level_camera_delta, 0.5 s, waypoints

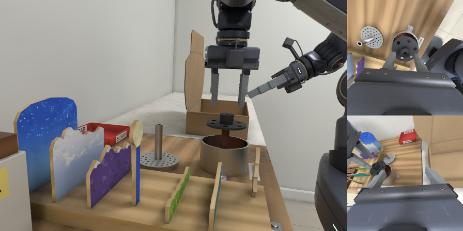R 241 77 740, -88 48 -4, 8 23 97, 110. L 127 85 587, 0 100 1, 100 0 2, 51. Base. Camera 246, 1 21 98, 100 -4 0

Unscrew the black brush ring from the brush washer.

R500500500500500500500 L501538500500500500498
